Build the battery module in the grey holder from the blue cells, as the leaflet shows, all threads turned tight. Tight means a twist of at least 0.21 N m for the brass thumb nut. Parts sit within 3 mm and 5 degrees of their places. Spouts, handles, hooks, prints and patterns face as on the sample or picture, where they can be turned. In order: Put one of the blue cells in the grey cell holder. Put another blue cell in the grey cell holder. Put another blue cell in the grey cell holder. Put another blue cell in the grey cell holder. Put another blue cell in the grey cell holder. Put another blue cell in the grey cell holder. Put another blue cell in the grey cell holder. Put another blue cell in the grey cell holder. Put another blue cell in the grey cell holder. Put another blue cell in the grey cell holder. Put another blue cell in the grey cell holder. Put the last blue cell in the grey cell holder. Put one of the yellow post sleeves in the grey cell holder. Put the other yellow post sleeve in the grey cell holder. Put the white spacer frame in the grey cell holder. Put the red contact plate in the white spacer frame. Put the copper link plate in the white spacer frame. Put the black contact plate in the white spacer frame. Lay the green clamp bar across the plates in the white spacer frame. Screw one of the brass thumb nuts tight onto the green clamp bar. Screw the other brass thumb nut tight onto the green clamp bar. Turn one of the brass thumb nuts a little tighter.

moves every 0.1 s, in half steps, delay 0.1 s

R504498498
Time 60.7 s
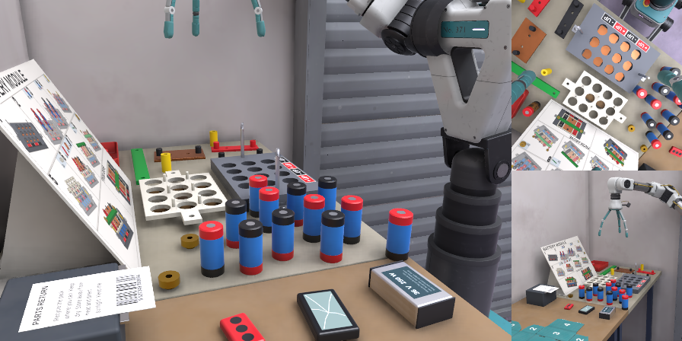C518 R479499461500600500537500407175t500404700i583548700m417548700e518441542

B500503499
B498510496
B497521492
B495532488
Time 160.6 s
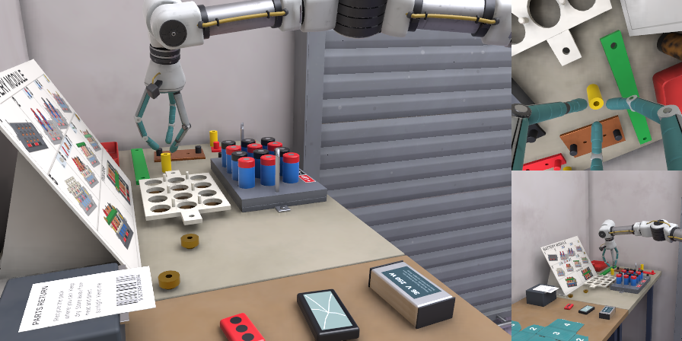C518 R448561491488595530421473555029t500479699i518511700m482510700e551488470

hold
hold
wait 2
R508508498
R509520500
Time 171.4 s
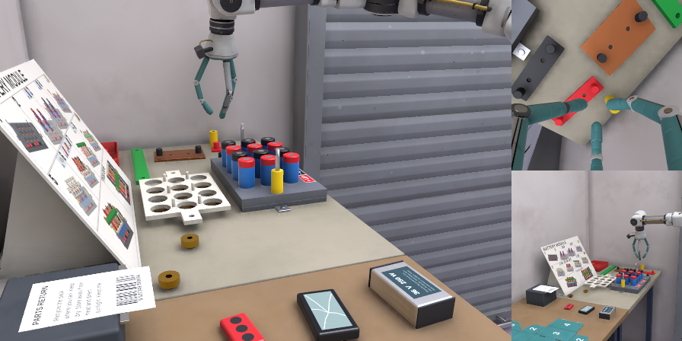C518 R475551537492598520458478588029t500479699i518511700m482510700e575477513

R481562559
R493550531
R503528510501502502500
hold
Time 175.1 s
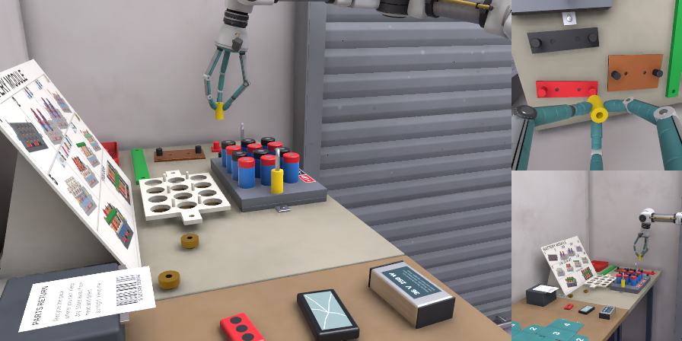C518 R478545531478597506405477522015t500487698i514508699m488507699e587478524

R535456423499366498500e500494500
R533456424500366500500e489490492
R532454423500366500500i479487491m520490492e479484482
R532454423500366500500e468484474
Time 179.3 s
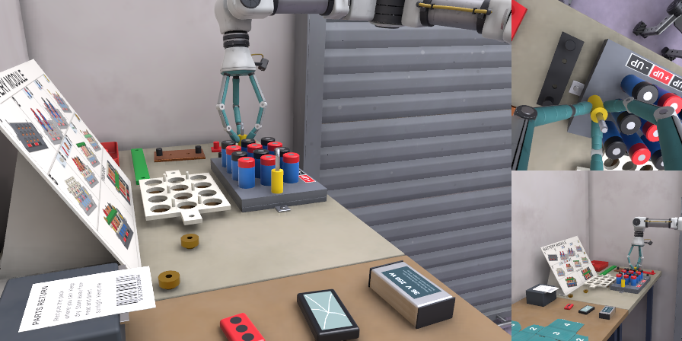C518 R492559497504598481519480404015t500487699i513508699m488507699e581484521

hold
Rt501513495m520492492
hold
hold
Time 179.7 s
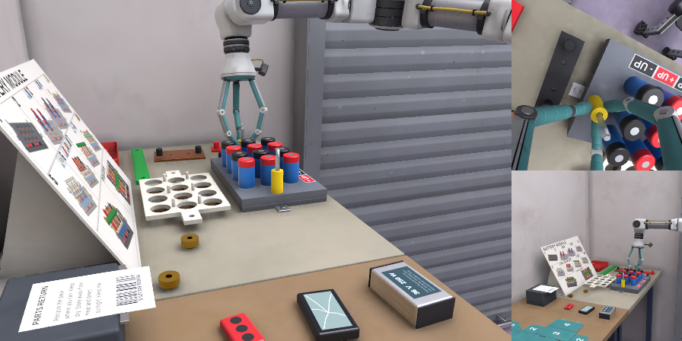C518 R492562497504598481519480404015t500487698i513508699m488507699e581485521

Rt500507498i489494496m510495497
R504494498t500499500i499500500m500499500
Ri501500500m499500500
R504494498t500498500i501501500m499500500e492492493
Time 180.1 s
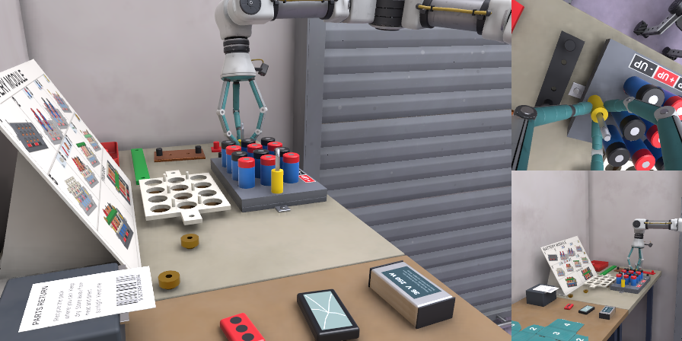C518 R492561497504598481519480404017t500487698i514509699m488508699e581485521

R501484497t500498500i501501500m499501500e494490492
R502470495t500501500i499500500m500500499
R501446488502504499500t500495500i504502499m495503499
R498426479503508501500t500488501i510505500m489506500
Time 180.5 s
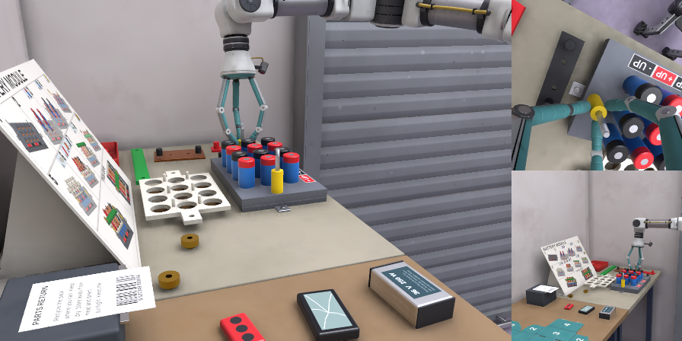C518 R492560497504598481519480404020t500484699i516510699m486508699e581484521

R490420460504516500500t500482501i515508500m485509501
R482424439505522502500t500481501i516509501m484509501
R477444422507530501500t500482500i516509500m484509500e470470464
R473464408507536501500t500482500i516509500m484509500e463470458
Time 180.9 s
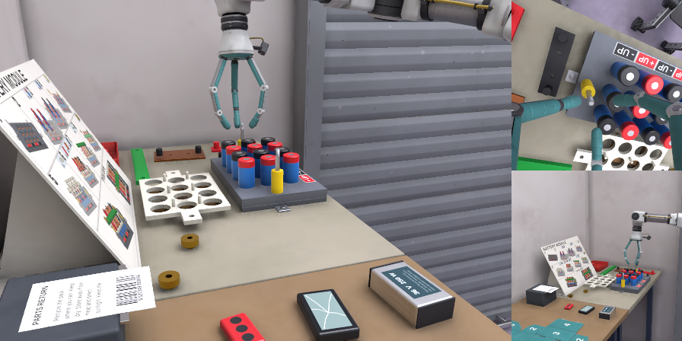C518 R490548492503598482512482402054t500467700i530517699m472516700e580480519

R472482402509540500500t500483500i516509500m484509500
R470492398509540500500t500483500i516509500m484509500
R467498398509540500500t500483500i515509500m485509500
R467500398507540501500t500483500i515509500m485509500
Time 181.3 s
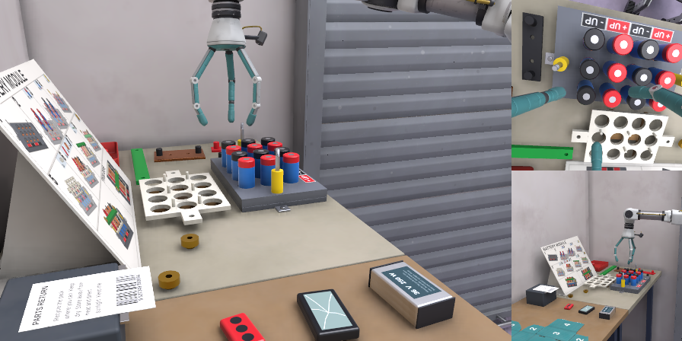C518 R485544479500599486493486401094t500447700i547527700m454526700e574475511

R467500398506540499500t500483500i515509500m485509500e451488431
R470500398506540499500t500483500i515509500m485509500e451484424
R469500397508540498500t500483500i515509500m485509500
R468500399508540498500t500483500i515508500m485509500
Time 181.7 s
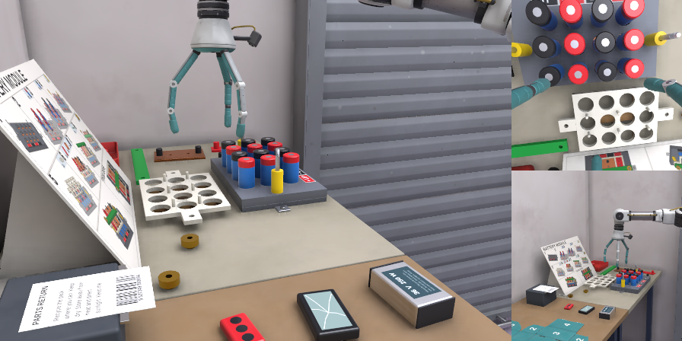C518 R479544460498600492468491406145t500421700i569540700m432539700e566472500

R468504399508540498500t500488500m489506500
R469514401507540496500
R471532409507536496500
R474550419505532497500e463528407
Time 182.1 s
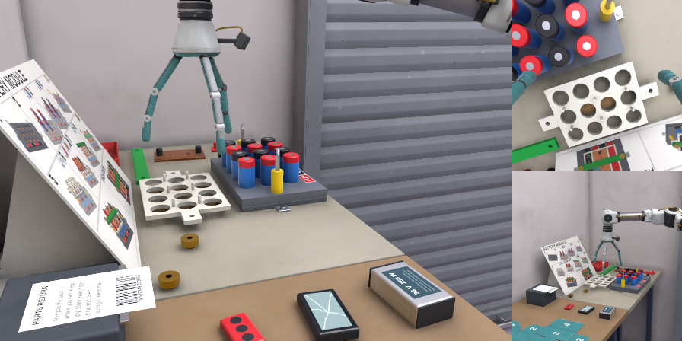C518 R473545444498600497446497416175t500403700i584548700m416548700e559471484

R482568439504524498500
R488576459503516501500
R495568478
R499552489500504500500
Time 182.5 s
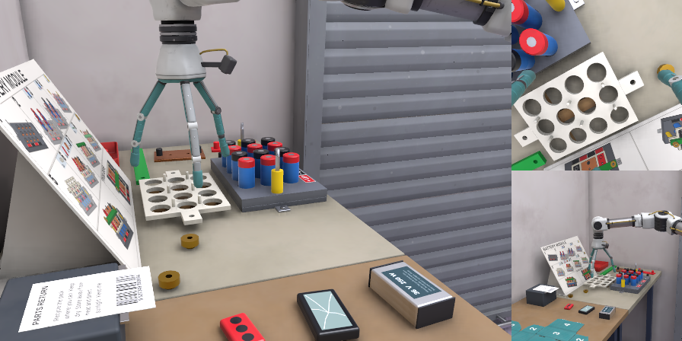C518 R469556432500600500434500425175t500403700i584548700m416548700e553476471

R503528496
hold
hold
hold
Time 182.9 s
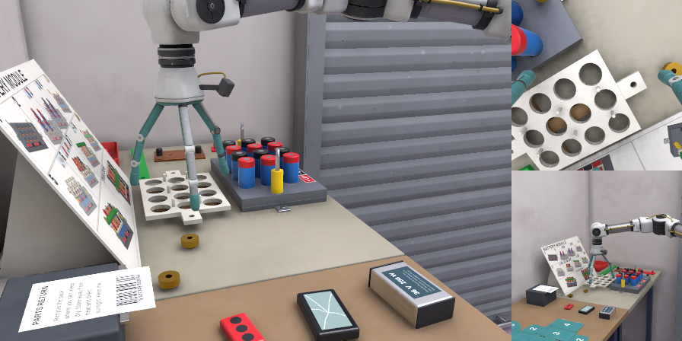C518 R469563431500600500432500426175t500403700i584548700m416548700e552480470

R503504501
R503514501
R503530501
R503540501e497520495
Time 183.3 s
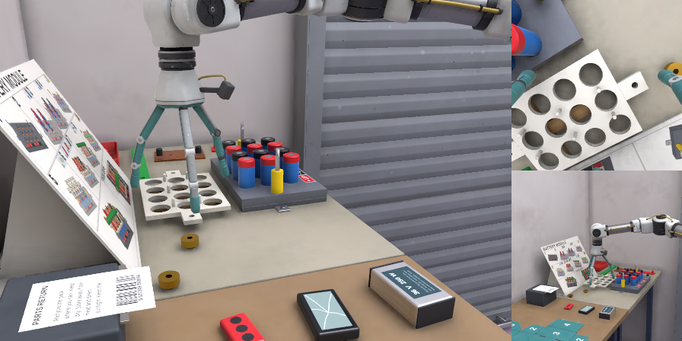C518 R469565432500600500432500426175t500403700i584548700m416548700e552480470

R503538501501500502500
R502526499t500503500i497499500m503498500
R504514498t500509500i492496500m508496500
R504508498t500502501i497499501m503498501
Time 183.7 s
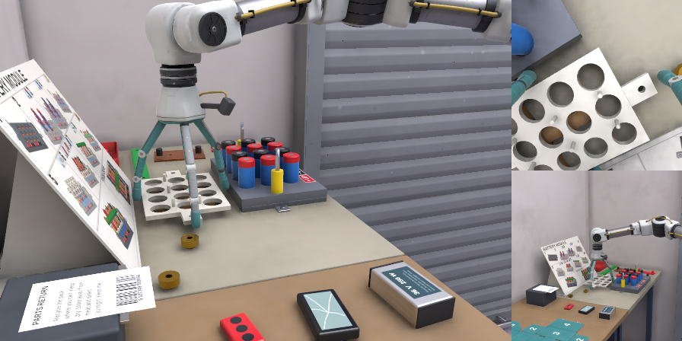C518 R468571432500600500432500426175t500405700i582547700m418547700e552483470

Rt500508502i489494503m511494503
Rt500517504i479488505m522487505
Rt500524504i470483505m530482505
R502494499i474485504
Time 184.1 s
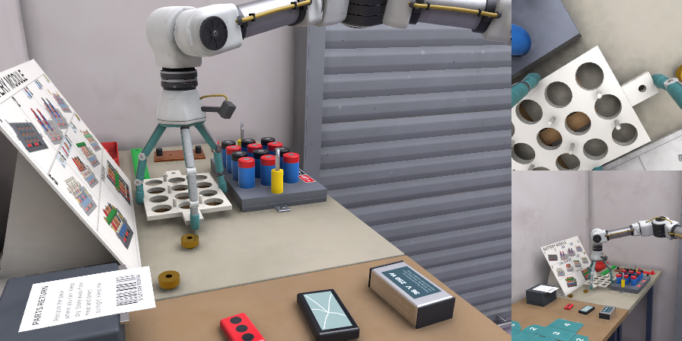C518 R469572432500600500432500426163t500411701i574543702m424545701e552483471

R502484499m528481505
R504468498m528480505
R506440499
R511414503m528479505
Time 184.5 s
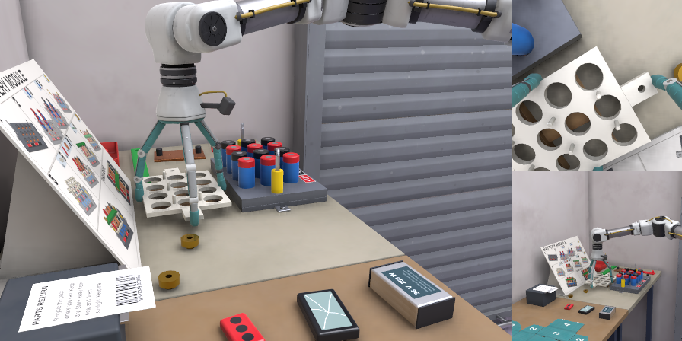C518 R469569432500600500432500426161t500412701i573542702m424546701e552483471

R524400512e516452523
R541400522e523446540
R559412535i476487504m528479505e533448564
R573428545e541456583
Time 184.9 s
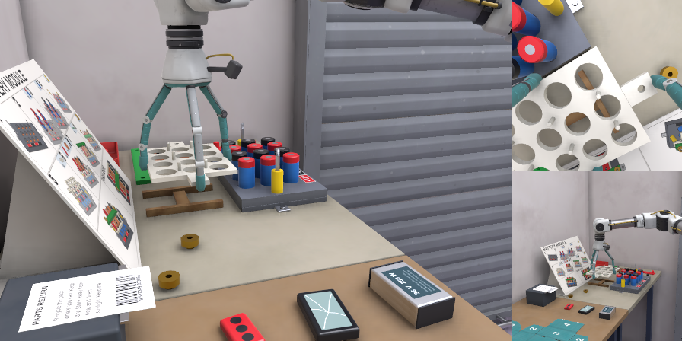C518 R472554434499600500432500426161t500412701i573542702m424545701e555475475

R586448552e549466594
R593462558e556474599
R596472559e560484599
R598476559i476488504m527478505e563490596
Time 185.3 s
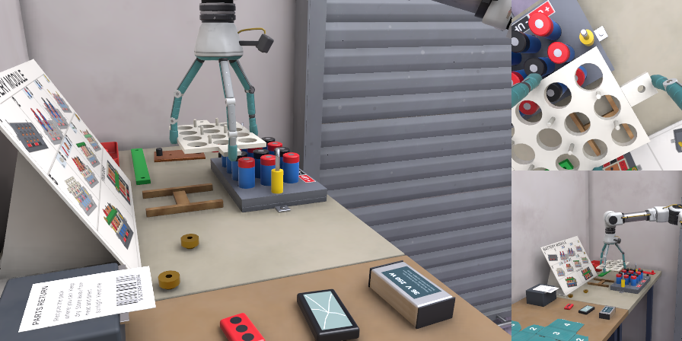C518 R486545443499600500432499426161t500412701i573542702m424545701e563467491

R596486559e562500589
R589492555e559504580
R569504541
R547512525
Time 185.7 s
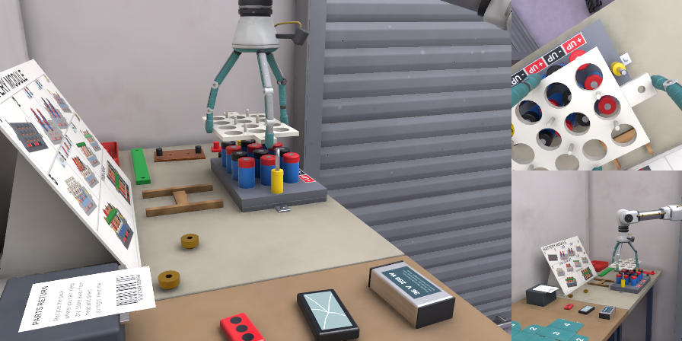C518 R501544454499600500432499426161t500412701i573543702m423545701e574466508

R523512510
hold
hold
hold
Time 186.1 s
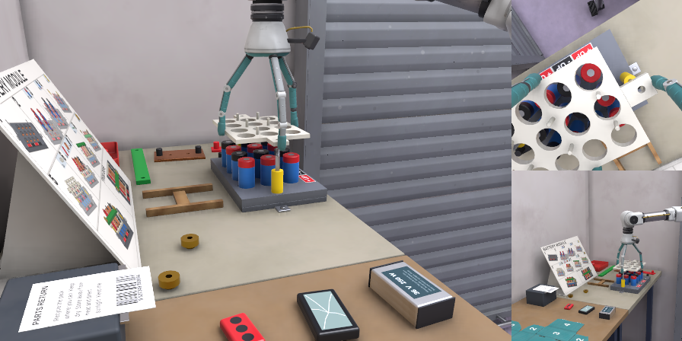C518 R505546456500600500432500426161t500412701i573543702m423545701e578467513

hold
R503500496t499521504m527478505
R501502497
R501506497t499521504
R502510499t499521504
R504516498t499521504i478487504
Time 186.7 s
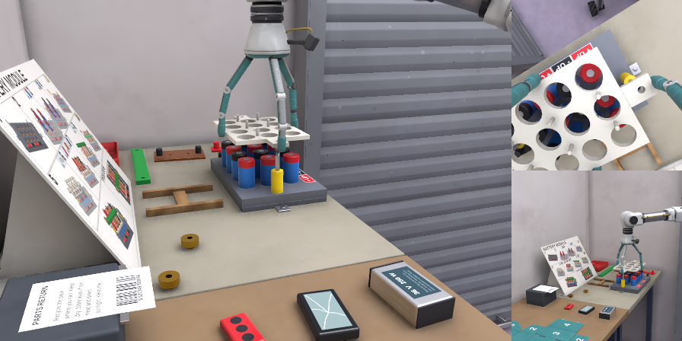C518 R505546456500600500432500426161t500412701i572543702m423545701e578468512

R504520498t498521504
R504524498t498521504
R502528499t498521504
R502530499t498521504
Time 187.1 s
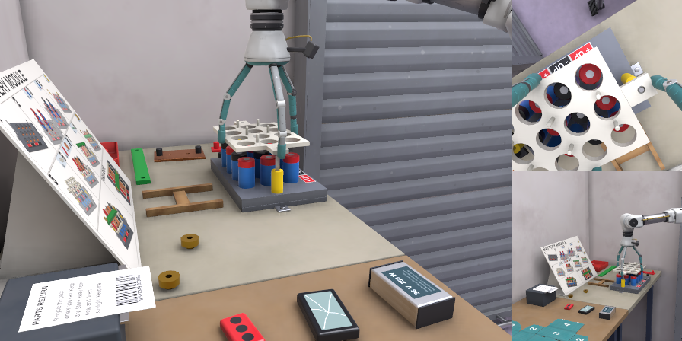C518 R505550456500600500432500426161t500412701i572543702m423545701e577469513

R501528497t498521504
R503522496t498521504m528478505
R504518498t498521504
R504514498t498522504
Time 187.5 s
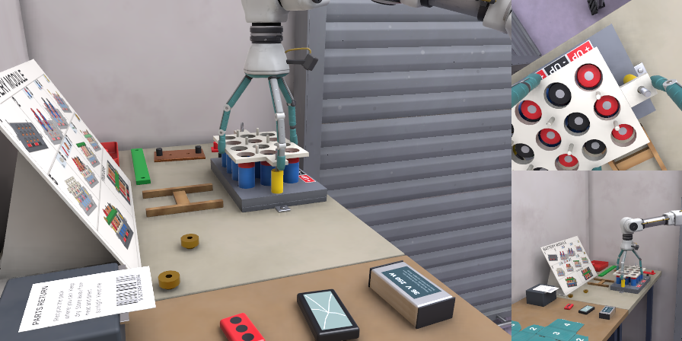C518 R505555456500600500432500427161t500412701i572543702m423544701e577471513

R502510499t498522504i479488503
R501506497t498522504
Rt498521504m527478505
Rt498521504
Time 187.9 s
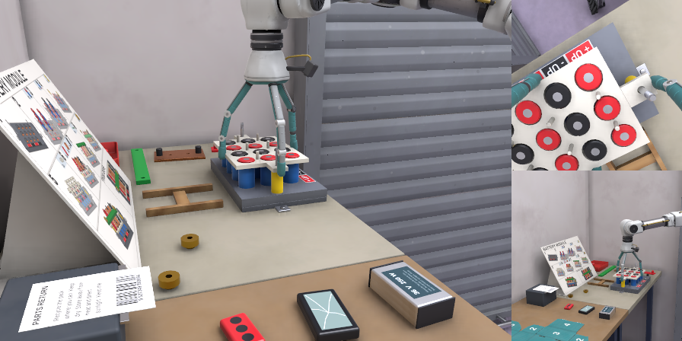C518 R505558456500600500432500426161t500412701i572543702m423544701e576473513

Rt497522504i480488504m528478505
R504496498t497522504m529478505
Rt497522504
R504496498500502500500t499511503i490494503m514489504
Rt500499500i499500500m500499500
Ri501500500m499500500
Rt500499500i501501500m499500500
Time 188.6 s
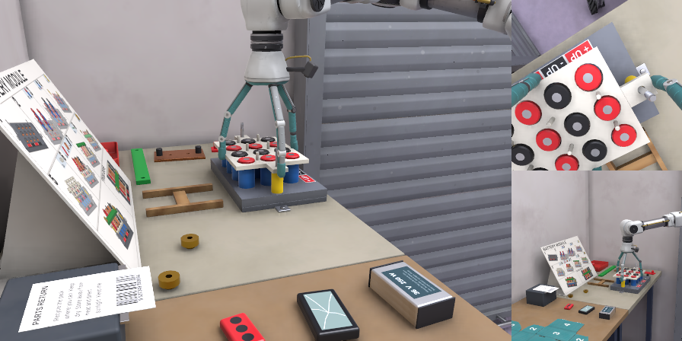C518 R505558456500600500432500427163t500411701i573543702m422545701e576473513

R502488499t500499501i501501501m499500501e501492497
R502476499
R502456499t500499500
R504438503500498500500
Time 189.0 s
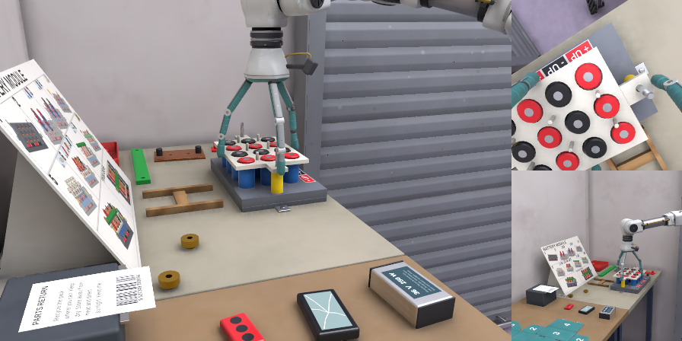C518 R505556456500600500432500427168t500409701i575545702m420546701e577471513

R503424510500494500500t500502498i503500497m502499498
R501420524500490500500t500507499i498497497m507497499
R499430541500484500500t500510499i497497497m508496498e518488513
R497446560502478499500t500512500i492495499m509495500e521496518
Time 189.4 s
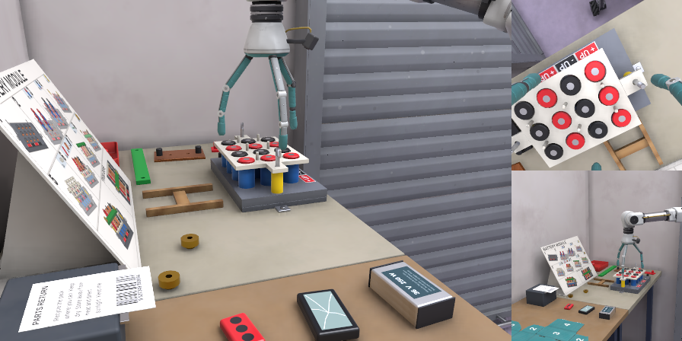C518 R505544458500600500434499425160t500413700i574543700m425543700e579468514

R497466572502474499500t500512500i490495500m510495500e524504524
R496484579502472499500t500512500i490494500m511494500e524516528
R497500581500470500500t500512500i490494500m510494500e525520530
R498508582500470500500t500512500i490494500m510494500e524520528
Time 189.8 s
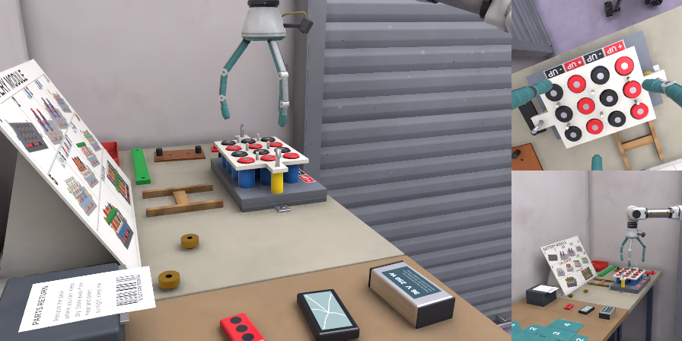C518 R504539471500600500446500416130t500429700i563536700m438536700e583468517

R496512583500470500500t500512500i490494500m510494500
R496512583502470499500t500512500i490494500m510494500
R496514583503470501500t500512500i490494500m510494500
R498514582503468501500t500512500i490494500m510494500
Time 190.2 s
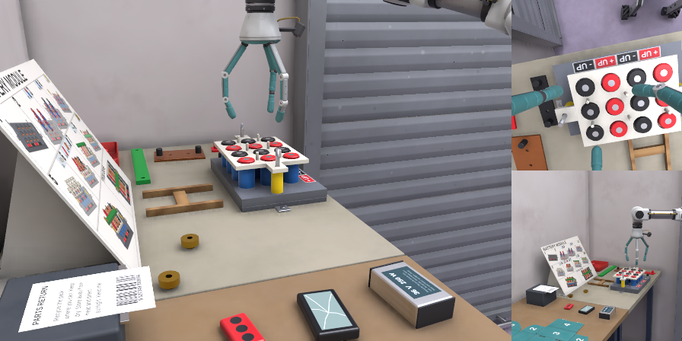C518 R503541483500600499460500408104t500443700i552530699m448530700e587472522

R498514582501468502500t500512500i490494500m510494500
R498512582500468500500t500512500i490494500m510494500
R496512583500470500500t500512500i490494500m510494500e511514512
R495512581500470500500t500512500i489494500m510494500
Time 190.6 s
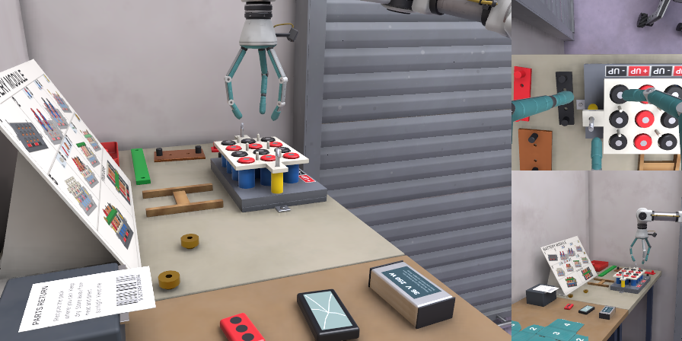C518 R502544499500600500480500402071t500460700i538521700m462522700e590476526

R495512581501470502500t500512500i489494500m511494500
R498514582503470501500t500512500i489494500m511494500
R496514583503470501500t500511500i489494500m511494500
R498512582502470499500t500505500i490495500m510494500
